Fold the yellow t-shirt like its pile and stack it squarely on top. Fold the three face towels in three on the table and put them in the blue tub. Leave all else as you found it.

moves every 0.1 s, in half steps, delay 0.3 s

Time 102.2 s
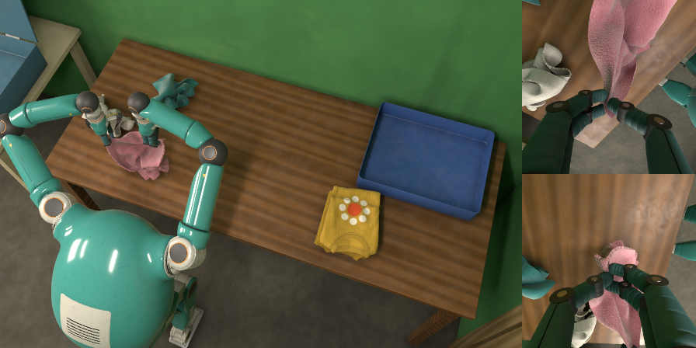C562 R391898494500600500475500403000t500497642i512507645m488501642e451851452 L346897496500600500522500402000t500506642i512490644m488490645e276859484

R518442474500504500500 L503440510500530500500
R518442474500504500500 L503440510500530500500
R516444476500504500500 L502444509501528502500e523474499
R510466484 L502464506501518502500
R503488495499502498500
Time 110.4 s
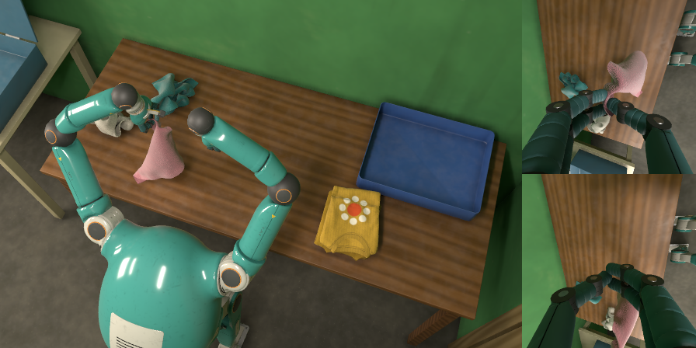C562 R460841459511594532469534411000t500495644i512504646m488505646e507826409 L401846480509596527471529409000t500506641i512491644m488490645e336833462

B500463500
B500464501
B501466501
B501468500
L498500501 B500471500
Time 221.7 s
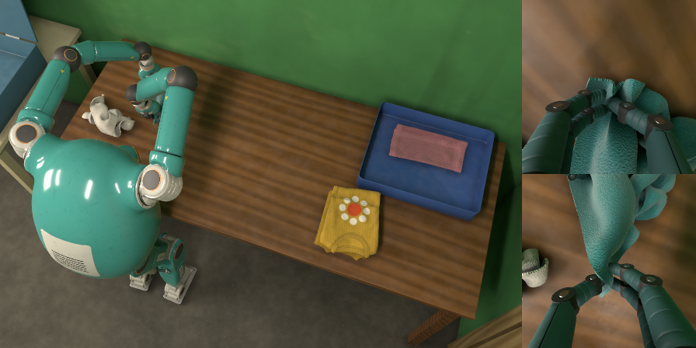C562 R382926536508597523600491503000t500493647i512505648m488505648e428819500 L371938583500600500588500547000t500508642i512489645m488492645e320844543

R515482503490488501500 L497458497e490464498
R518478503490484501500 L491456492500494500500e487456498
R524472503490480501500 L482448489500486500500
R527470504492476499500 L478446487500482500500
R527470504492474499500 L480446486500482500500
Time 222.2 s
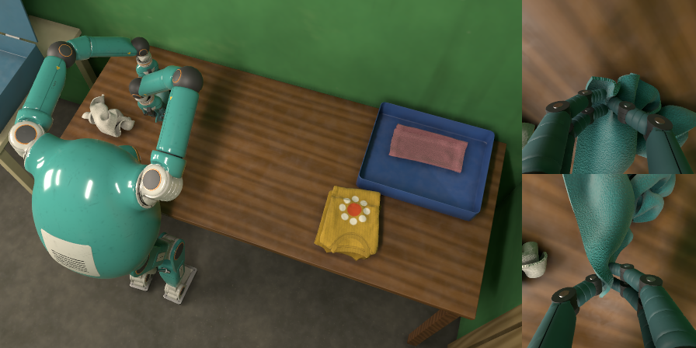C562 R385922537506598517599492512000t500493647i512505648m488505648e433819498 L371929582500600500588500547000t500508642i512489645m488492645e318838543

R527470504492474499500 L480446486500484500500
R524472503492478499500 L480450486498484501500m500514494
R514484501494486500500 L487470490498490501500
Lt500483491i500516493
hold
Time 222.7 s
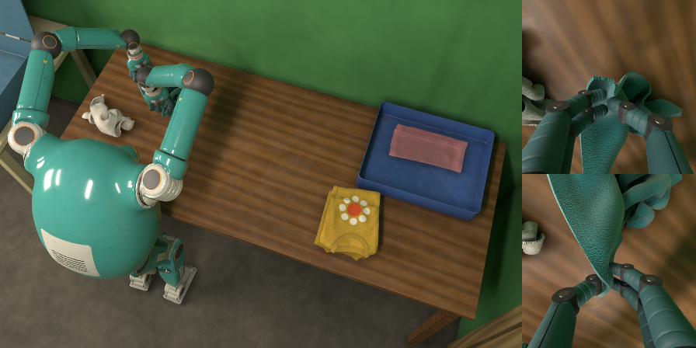C562 R392913538503599510594494534000t500493647i512506648m488505648e442817495 L365915578500600501580499560000t500508642i512489645m488492645e310825542

L501500502m500514493
Li500517493
hold
hold
hold
R499498498
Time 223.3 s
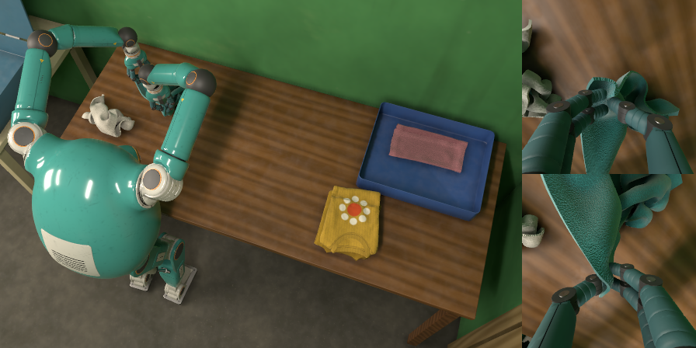C562 R393912538503600508592494538000t500493647i512506648m488505648e443817494 L364912577500600500578500562000t500508643i512490646m488492645e308822541

hold
R500500500
hold
R506492500500496500500 L502494496500498500500
R523466496497484500500 L508472485500490500500
R539442490494472500500e539474469 L515450474500482500500
R549434487493468501500e544470462 L518440469500480500500
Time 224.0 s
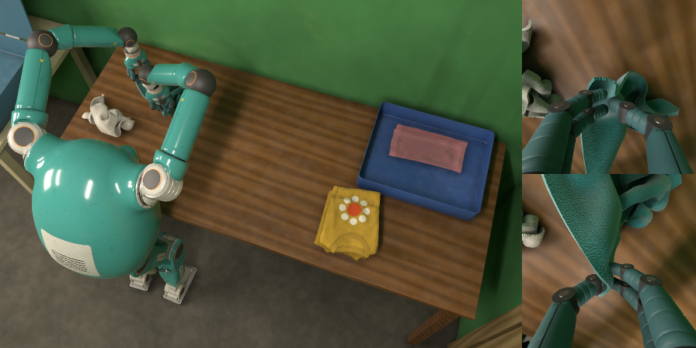C562 R393912537503600508592494538000t500493647i512506648m488505648e443817494 L364912577500600500578500562000t500508643i512490646m488492645e308822541

R548434488493466501500 L515442469500480500500
R548434491493466501500 L515444469500480500500
R548432491494466500500 L517442470500480500500
R549434490494468500500 L517442470500480500500
R545432488494468500500 L516438466500480500500e505456478
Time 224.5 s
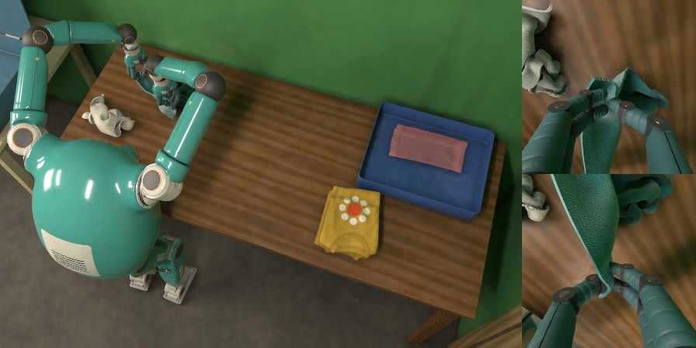C562 R403898535501600504581497558000t500493646i512506648m488505648e453811486 L368900571500600500569500573000t500508643i512490646m488493645e308814538

R540424485495470497500 L512428456498480501500m500514493e501450473
R533414480495472494500e506480482 L511420448500480500500e496446467
R530410477496474493500e506466466 L510416444500480500500e496466480
R535418476495474491500e504466468 L509422443498480501500t500482490e494454465
R532410478496474493500e501466467 L510414444500480500500
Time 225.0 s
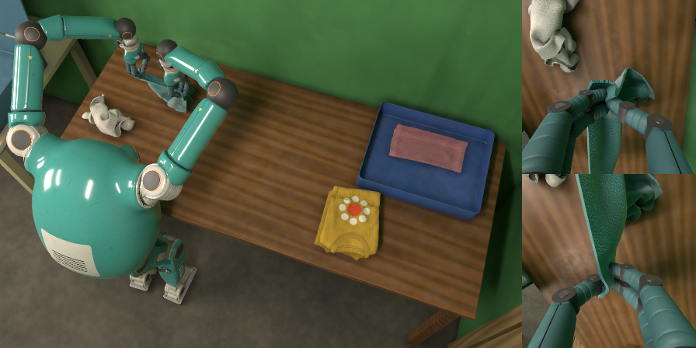C562 R415880532501600500560500580000t500493646i512506648m488505648e462806476 L372883561500600500554500584000t500508643i512490646m488493645e308802532

R526408475496476493500 L509408443502482499500
R510428463495486494500 L496430443498488501500
R492428454497492497500 L487430445
R486430449497496497500 L483432446498498501500e471476475
R485432445499496496500 L483430443500498500500e469488485
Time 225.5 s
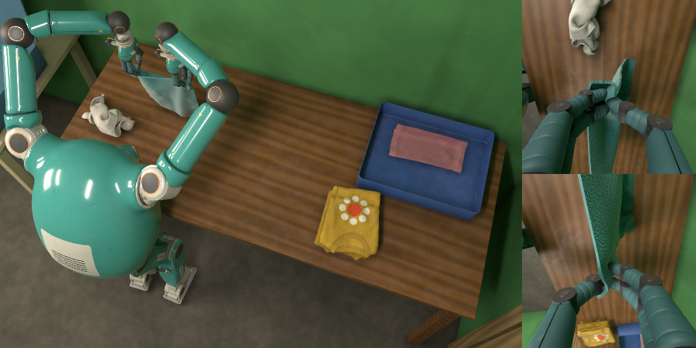C562 R423856526508600497540499592000t500493646i512506648m488505648e463798468 L375861546500600501538499593000t500508643i512490646m488493644e306789522

R486432446499498496500e491468468 L483432443e469500498
R487432448497498497500e488468468 L483432446498498501500e474502501
R486430449497496497500 L483432446498496501500e481494493
R488442455497496497500 L485442452e488498495
R492466472 L494466471e494500500
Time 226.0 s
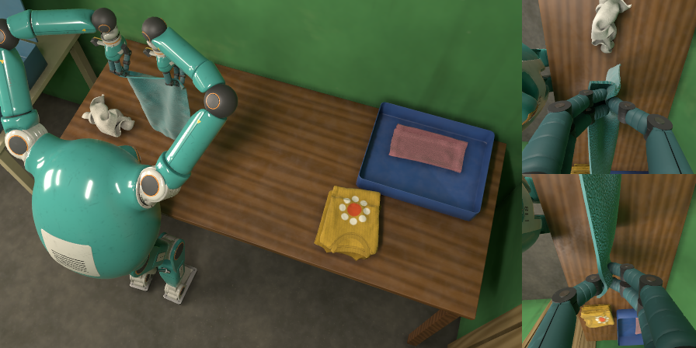C562 R420837512511599497535499594000t500493646i512506648m488505648e462790459 L371842530500600501535499594000t500508643i512490646m488493644e298783517

L499492493
R500498503
hold
R500500500
hold
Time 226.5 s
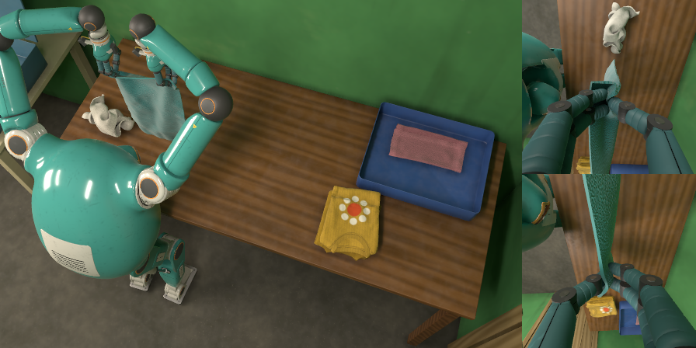C562 R418824503513599496533500594000t500493646i512506648m488505648e460785454 L368830521500600500533500594000t500508643i512490646m488494644e296783516

hold
B500498500
B500495500
B499491500
B499488500
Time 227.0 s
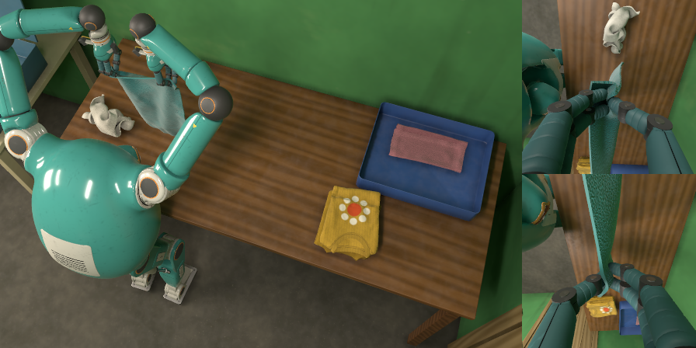C562 R418825503513599496533500594000t500493646i512506648m488505648e460785454 L368830521500600500533500594000t500508643i512490646m488494644e296783516

B499485500
B499482500
B499479500
B499476500
B499474500
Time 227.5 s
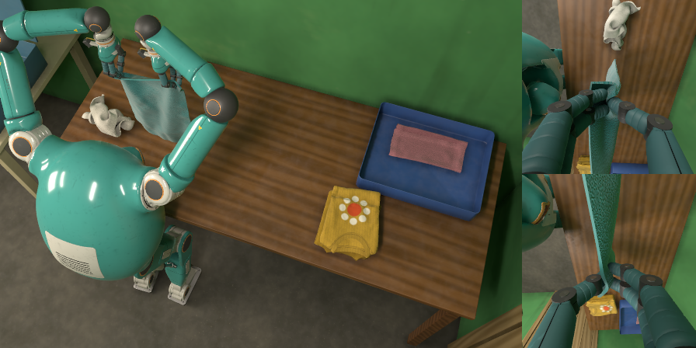C562 R422825501513599496533500594000t500493646i512506648m488505648e465785452 L373830519500600500533500594000t500508643i512490646m488494644e300783514

B498471500
B498469500
B498467500
B498466500
B498464500
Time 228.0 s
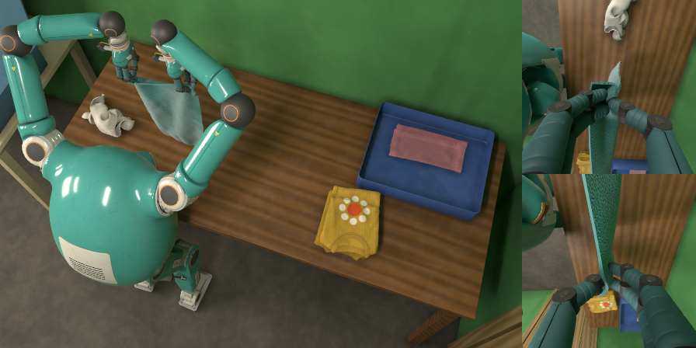C562 R436825496513599495533500594000t500493646i512506648m488505648e480785445 L386830514500600500533500594000t500508643i512490646m488494644e316783507

B498463500
B498462500
B498461500
B498460500
B497460499
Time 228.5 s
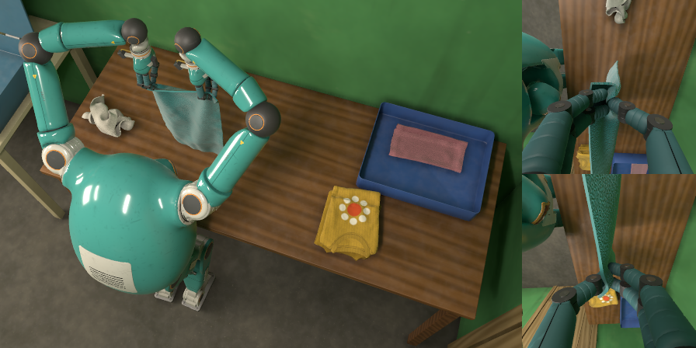C562 R452825489513599495533500594000t500493646i512506648m488505648e494785440 L402830507500600500533500594000t500508643i512490646m488494644e330783501

B497460499
B498461500
B498462500
B498462500
B498463500
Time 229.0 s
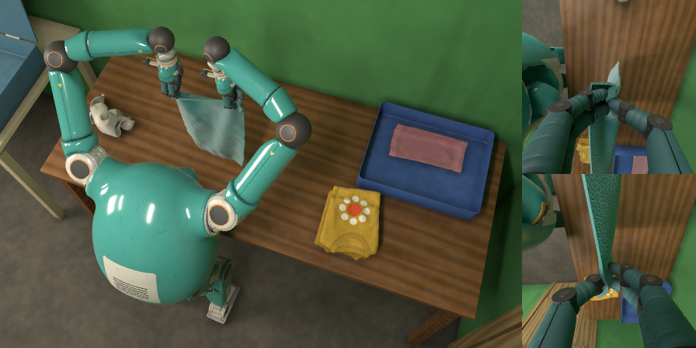C562 R472825480513599495534500594000t500493646i512506648m488505648e514785431 L422830498500600500534500594000t500508643i512490646m488494644e350783493

B498465500
B498467500
B498468500
B498470500
B499473500
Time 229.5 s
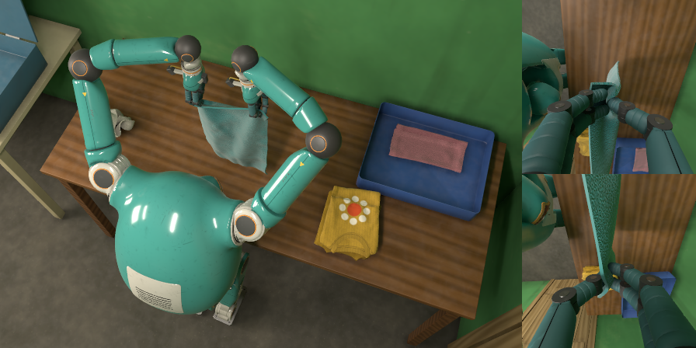C562 R491825473513599495533500594000t500493646i512506648m488505648e533785423 L441830490499600500534500594000t500508643i512490646m488494644e368783485

B499476500
B499478500
B499481500
B499484500
B499487500
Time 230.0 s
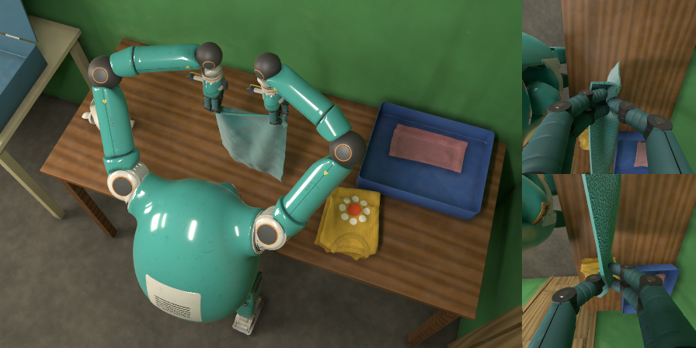C562 R506825466513599495533500594000t500493646i512506648m488505648e549785416 L456830484500600500534500594000t500508643i512490646m488494644e385783478

B499490500
B499493500
hold
hold
hold
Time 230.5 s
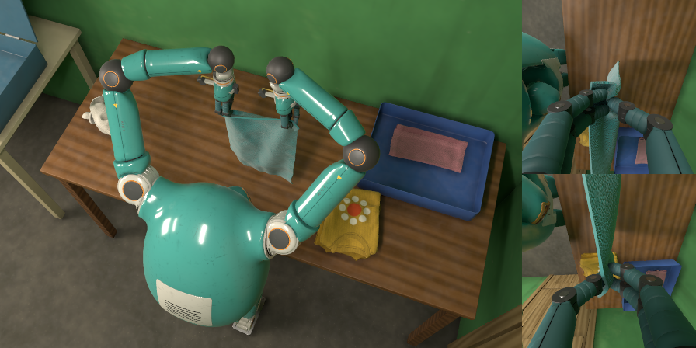C562 R512825463513599496533500594000t500493646i512506648m488505648e554785414 L463830481499600500534500594000t500508643i512490646m488494644e390783476

hold
R493510477 L492510478
R487522454 L485520455
R483526443 L480524443e476506502
R482526445 L479524444e480510507
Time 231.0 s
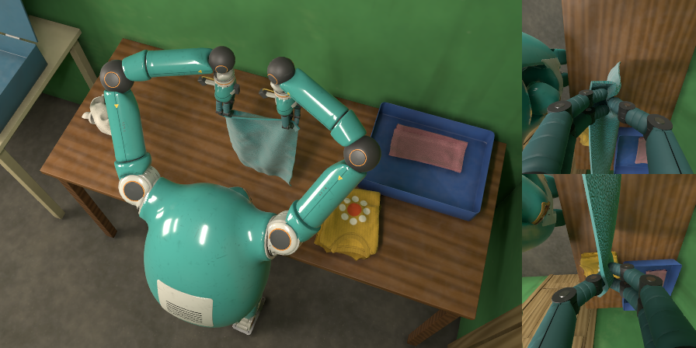C562 R513825463513599495533500594000t500493646i512506648m488505648e555785413 L463830481500600500534500594000t500508643i512490646m488494644e391783476

R482526447 L479526447499500498500
R483526449 L480526452e483508504
R489532465 L487534466e492516515
R495540485e505504496 L494542484e500518518
R500546497e506506500 L498546494
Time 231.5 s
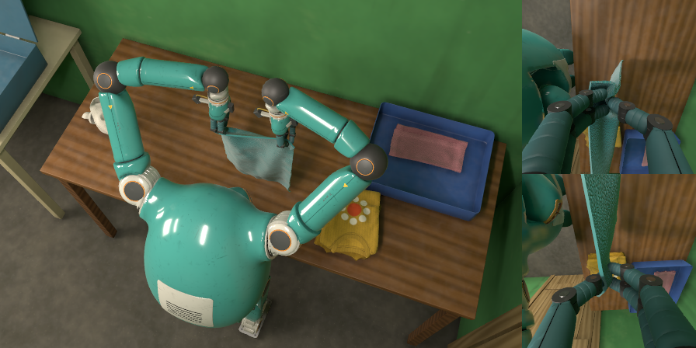C562 R508831450513599496533500594000t500493646i512506648m488505648e559786407 L458837467500600501534499594000t500508643i512490646m488494644e385784476

R503544503 L500544503
R513532536 L511532535
R525520576 L524520569
R532516596e492516543 L531516589
R535518596e489514543 L531518589
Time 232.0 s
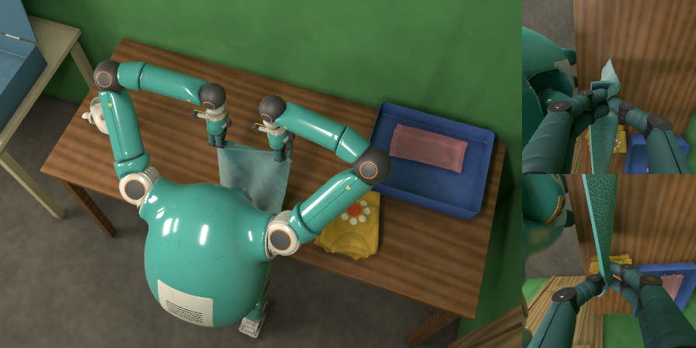C562 R507842445513599495533500594000t500493646i512506648m488505648e561787406 L456847463500600500534500594000t500508643i512490646m488494644e385787479

R531528586e492520543 L529528580
R528542579e494524545 L527540572
R526552577500500500500e495530546 L526552570
R526550577e489524543 L526548570
R525558573502500499500 L524558569502500499500
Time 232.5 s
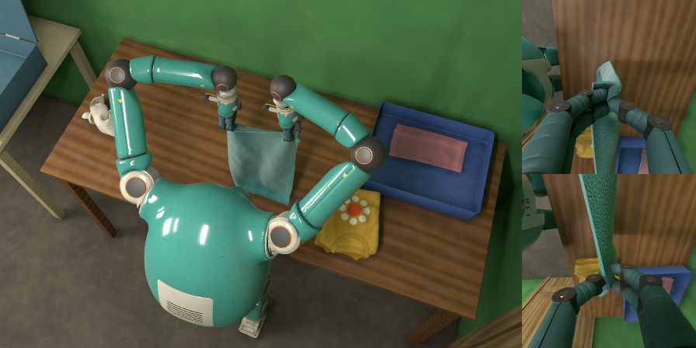C562 R515848467513599495533500594000t500493646i512506648m488505648e560792417 L464853484500600500533500594000t500508643i512490646m488494644e390794486

R523560570506500498500 L524560566506500498500
R523566567507500499500 L523564564506500498500
R524566566507500499500 L522562563506500498500
R521560561506500498500 L520558557506500498500
R517556554506498498500 L519556550506500498500
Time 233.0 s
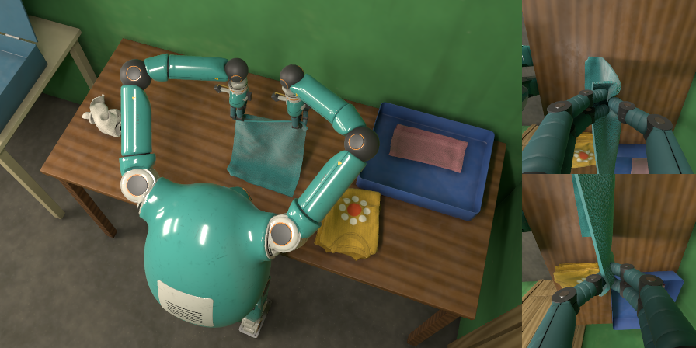C562 R522863487514599496534499594000t500493646i512506648m488505648e558800430 L470868502500600501533499594000t500508643i512490646m488494644e398803493

R516554550507500499500 L518554545507500496500
R517556548507500499500e490526525 L518554545507500496500e521524509
R517556548507500496500 L518554545506500498500
R517554548507500496500 L516554547506500498500
R516554547506500498500 L516552544507500496500
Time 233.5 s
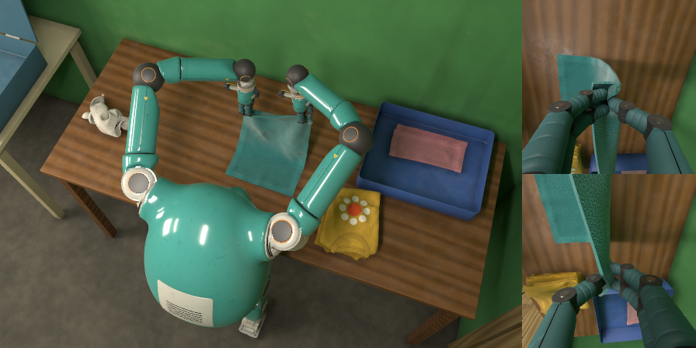C562 R527879503515599501534494594000t500493646i512506648m488505648e556810439 L476884517502600506533494594000t500508643i512490646m488494644e404813497

R516552547509500498500 L515550542510500497500
R515552545509498498500 L514550541509500498500
R516552544509498498500 L515550542507500496500
R515552545509500498500 L515550542507500496500
R515552545509500498500 L517550541507500496500
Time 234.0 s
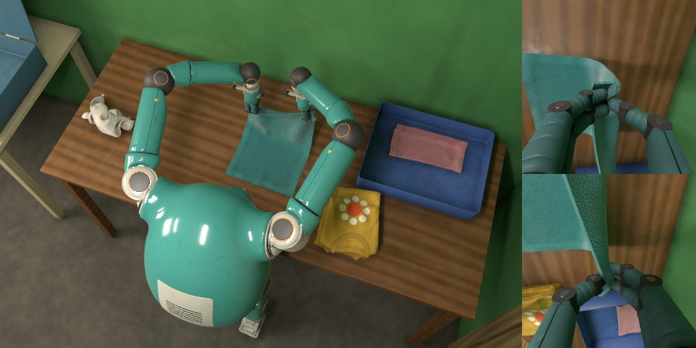C562 R532894516518598506534488593000t500493646i512506648m488505648e552819446 L480898530504599512533487593000t500508643i512490646m488494644e410822500

R515556545510500497500 L517552541510500497500
R516560544512500495500 L517556541512500495500
R518562545512500495500 L515558542512500495500
R515556542510500497500 L514554541512500495500
R509534526 L509534523
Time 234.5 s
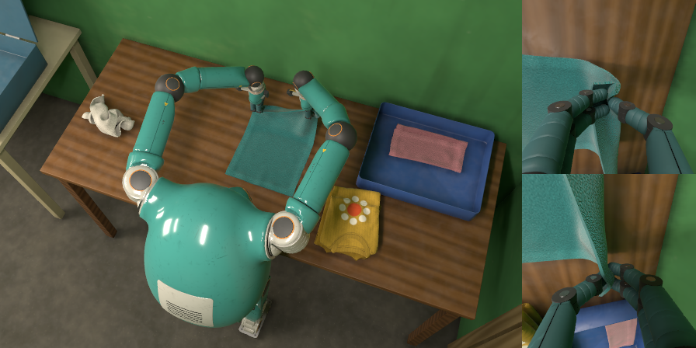C562 R536909528520597514533480592000t500493646i512505648m488505648e548830453 L484912541507598519533480592000t500508643i512490646m488494644e417832501

R502512509504500499500
hold
hold
R500500500
R499492496502500499500 L497496500
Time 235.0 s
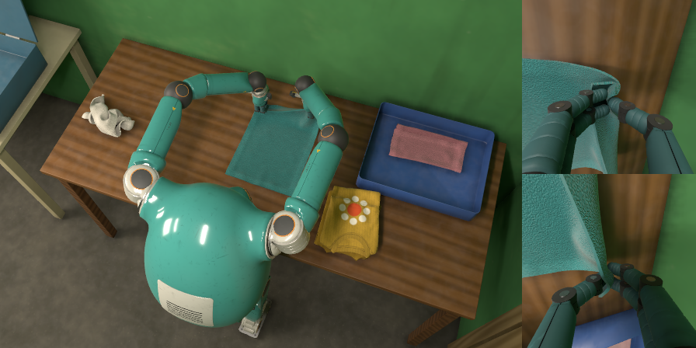C562 R540920537522595520532473591000t500493646i512505648m488505648e544839456 L487922549509596526532473591000t500508643i512490646m488494644e421841501

R493478485507500496500 L493484495504500499500
R486466475512500495500e524448479 L489476491
R485464470515500495500e523444478 L488474486504500499500
R484472466515500495500 L486480483504500499500
R482484460516500494500 L485486479507500496500
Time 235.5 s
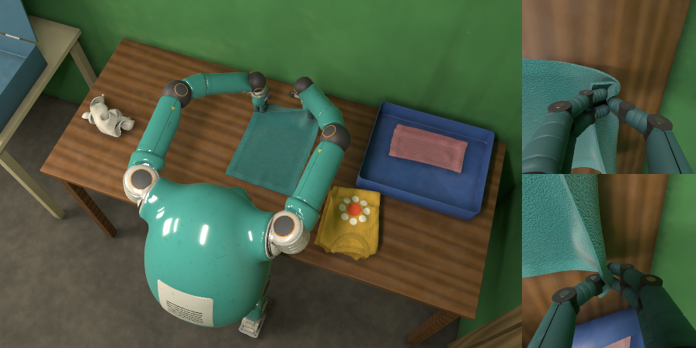C562 R539918535523594523532470590000t500493646i512505648m488505648e546836455 L487921549510596527532471590000t500508643i512490646m488494644e419839501

R480496454516500494500 L484496475507500496500m500513494
R480500452516500494500 L482496473509500498500
R480506452516500494500 L483502470509500498500e482474497
R481524450516500497500 L486514468507500496500e487482498
R483536449516498497500 L487524466507500496500
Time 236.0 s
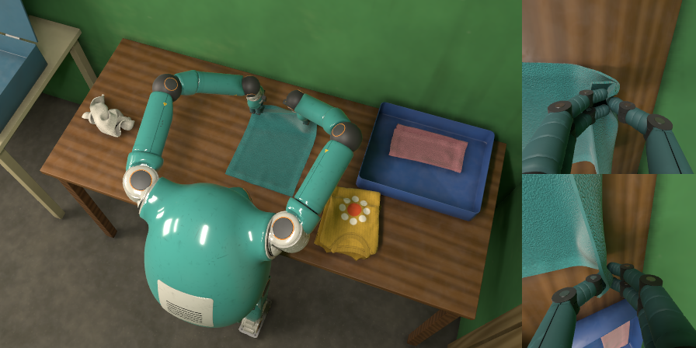C562 R534912526528589536530456585000t500493646i512505648m488505648e552824449 L483916544512594532531466589000t500508643i512490646m488494644e413832502

R484544448516498497500 L486528465509500498500
R485540455516498500500 L488528468509500498500
R487542464511498501500 L492530475
R491542471510498499500 L493534480502500499500
R491542474510498499500 L493536482502500499500
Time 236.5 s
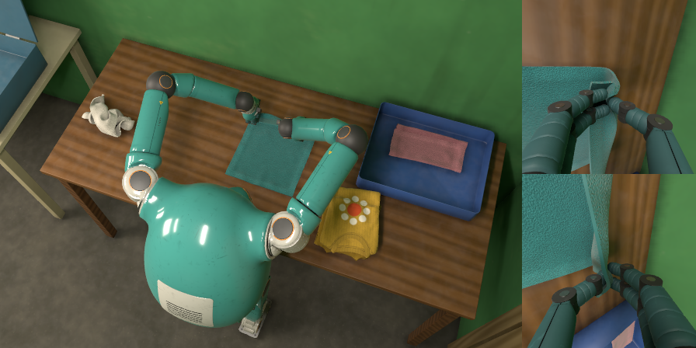C562 R529918512530581550527443577000t500493646i512505648m488505648e556824446 L479920535514591540530458585000t500509643i512491646m488494644e409828502

R489542472508498501500 L494536484504500499500
R489542472507498499500 L494534484504500499500
R493534477507498499500 L495526485e506514500
R498518488 L498514491e503504500
Le503500500
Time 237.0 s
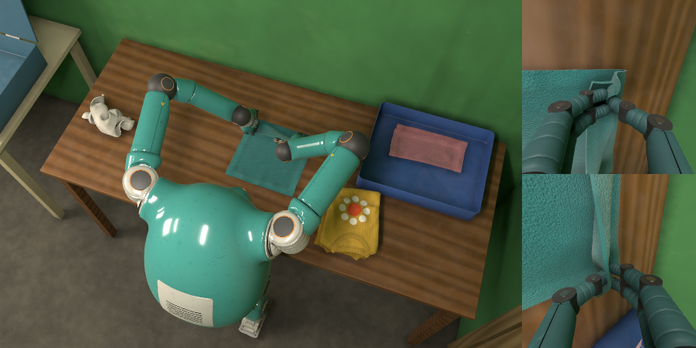C562 R526929504529576558526435572000t500493646i512505648m488505648e558833447 L477929530515589543529454584000t500509643i512491646m488494644e409833503

R500502500
L500498503
hold
hold
hold
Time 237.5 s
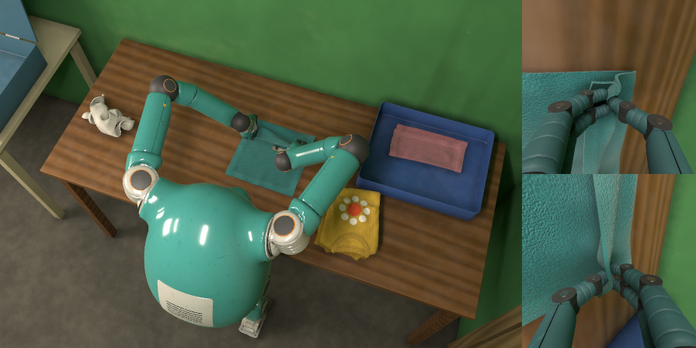C562 R525934501529574561525433570000t500493646i512505648m488505648e559838447 L477933528516588544529453583000t500509643i512491646m488494644e410835503

hold
R499502496494500502500t500526485i500480489m500480489 L497502497t500482490
R498502491488500505500t500515491i500489493m500489493 L496502493498500501500t500490495i500508496m500505498
R498500491487498506500t500497497i500505497m500506497 L497502490496500501500t500504500i500496499m500492501
R498500491487498506500t500485499i500515499m500516499 L497500490494500502500t500514502i500488501m500484502
R497502490488498508500t500482500i500517500m500517500 L497502490t500516502i500487501m500483502
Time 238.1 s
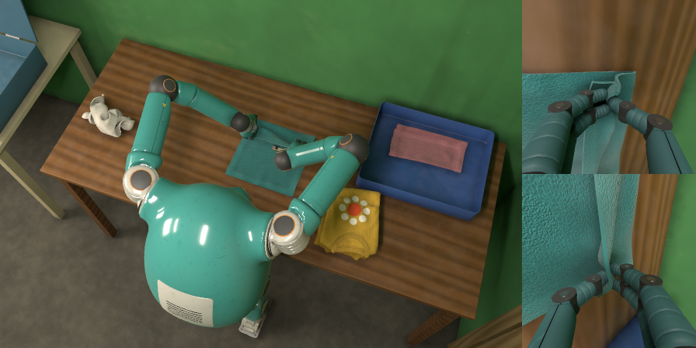C562 R524934500528576558526435572000t500493646i512506648m488505648e559838447 L476933527516588544529453583000t500509643i512491646m488494644e410835503

R497502490488498508500t500484501i500514501m500515501 L497502490496500501500t500512502m500488501
R497502490487498506500t500494500i500506500m500506500 L495502488496500501500t500505501i500495501m500495501
R497500490487500506500t500499500e496482498 L495500488494500502500t500501500i500499500m500499500
R497502487481500508500m500499500 L495502485488500505500
R495504485478498511500 L496502483481500506500m500501500
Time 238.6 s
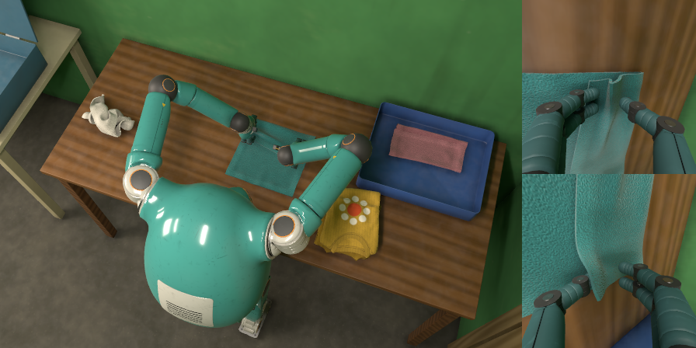C562 R524935497522584549528446579029t500476645i512522647m488522647e560834445 L475933525514591540530458585028t500523645i512478646m488478646e409835503

R495506485473498512500 L494506481480500507500
R494502484473498512500 L494504484480500507500
R494502484473500512500 L493504482480500507500
R494504484476500512500 L492504481481500508500
R493502485482500510500 L493502480484500506500
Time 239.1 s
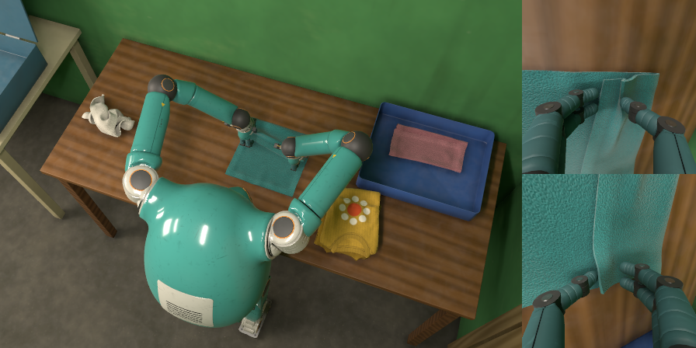C562 R522936493514594532531465588029t500476645i512522646m488522646e560830445 L474934520510596527532471590028t500523645i512478646m488478646e409834503

R494500484487500506500 L491502477488500505500e500496500
R494500484490500503500 L489502475491500505500
R495500485490500503500e497496503 L491500474493500504500
R495502485490500503500 L491500474491500502500
R494502484490500503500 L491502477491500502500
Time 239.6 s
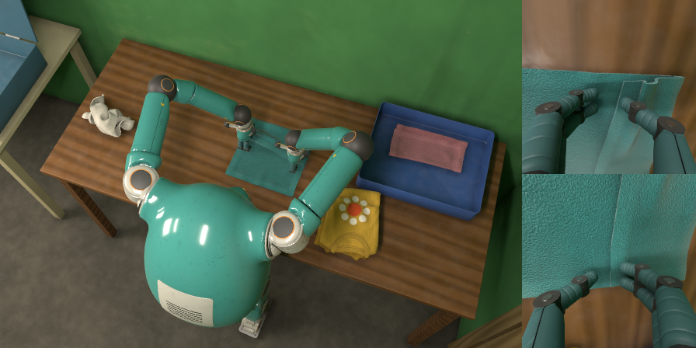C562 R520936489505599516533484593029t500476645i512522646m488522646e560828444 L471935514505599513533486593028t500523645i512478646m488478646e409835503

R494500484490500503500 L491500477490500503500
R496500483490500503500i500501500m500501500 L489498472490500503500i500499500m500499500
R495490478491500502500 L487490469
R493478470494502502500 L481478466497502503500
R491470465496502501500 L479470466497502503500
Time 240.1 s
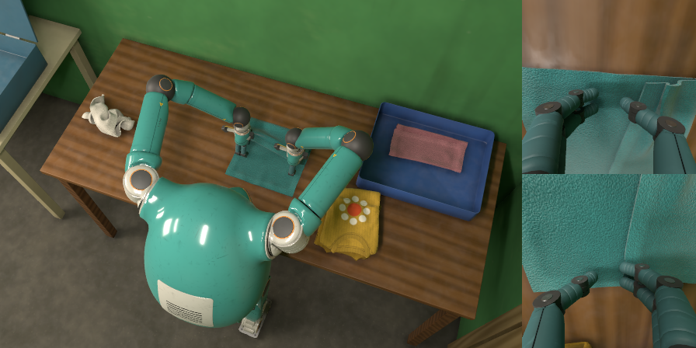C562 R519936484502600506533493594029t500476645i512522646m488522646e560828444 L469935507502600505533495594028t500523645i512478646m488478646e408835503

R491470465496502501500 L479470466496502501500
R491470468496502501500 L479470466
R491474465496502501500 L477474464498502501500e482472494
R488484455 L475482455498502501500e488476495
R486494449e502484490 L474494451e490484495
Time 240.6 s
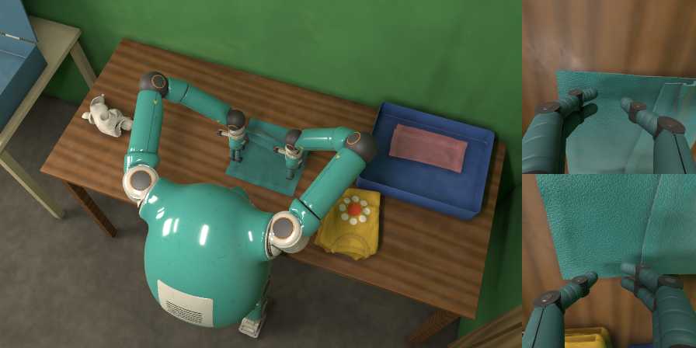C562 R517930476501600502535498594029t500476645i512523646m488523647e562824441 L464929498501600501535499594029t500523645i512477646m488477647e403830503

R491500465e499492496 L483502467
hold
hold
R500502500
R500500500 L500498500
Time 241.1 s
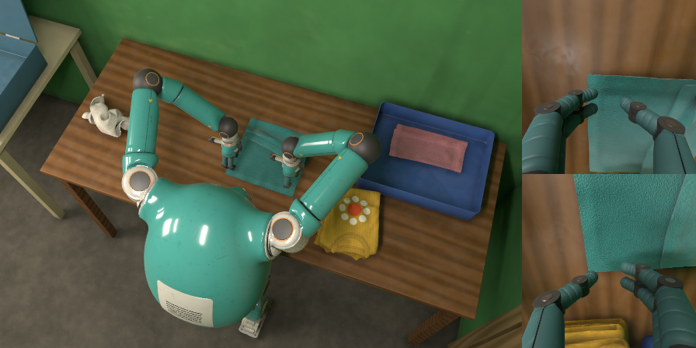C562 R514927466500600500536499593029t500476645i512523646m488523647e563819438 L458926488500600501535499594029t500523645i512477646m488477647e400825501

L502498506t500503500i500498500m500498500
L517500538
L533502572
L538502588500498500500
L540500590500498500500
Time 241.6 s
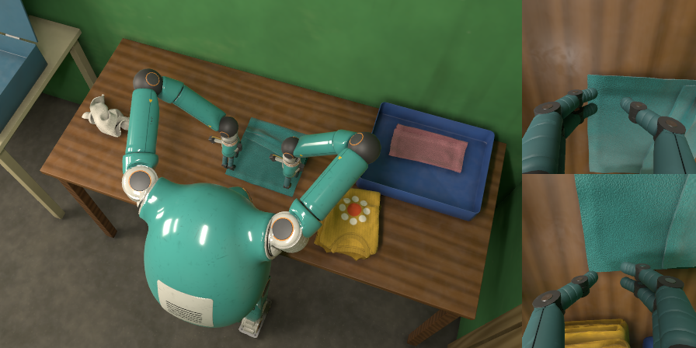C562 R514927466500600500536500593029t500476645i512523646m488523647e563820438 L459926489500600500535500594031t500525645i512476646m488476647e400825502

L540498590500498500500
L540500587500498500500
L534508576
L528516563
L525518557
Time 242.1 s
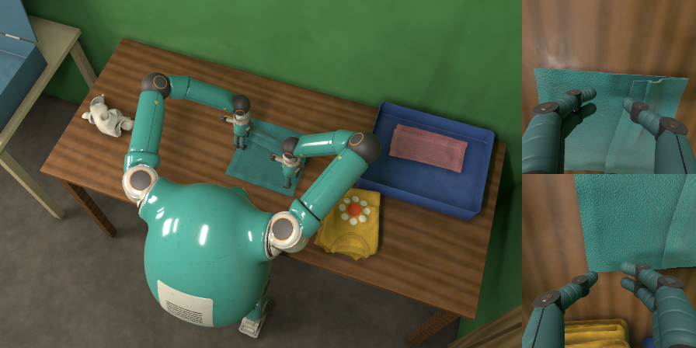C562 R514927466500600500536500593029t500476645i512523646m488523647e563820438 L470926515500600500534501594034t500526645i512475646m488475647e407833503

L524518553
L516524534
L506530513
L501534504
L501532502
